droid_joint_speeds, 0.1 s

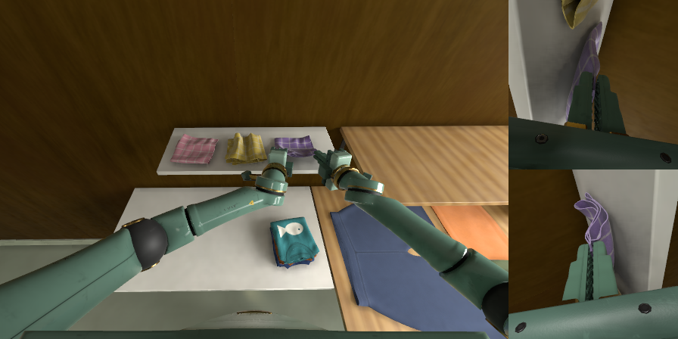R joints 22 39 -40 100 2 -32 -27, 569 -208 1201, 92 27 -29, -29 -1 -96, 3. L joints 43 0 -71 72 -13 -60 6, 578 -90 1200, 93 -25 -28, 29 -1 96, 5. Torso joints 623. Base. Head 0 48. Camera 92 0 1660, 67 0 -74, 0 -100 0

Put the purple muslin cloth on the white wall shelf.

[-0.13, -0.06, 0.10, -0.02, -0.23, 0.13, 0.01, 1.00, -0.04, 0.01, -0.02, 0.01, -0.11, 0.01, 0.06, 1.00, 0.000, 0.000, 0.000, 0.00, 0.00, 0.00]
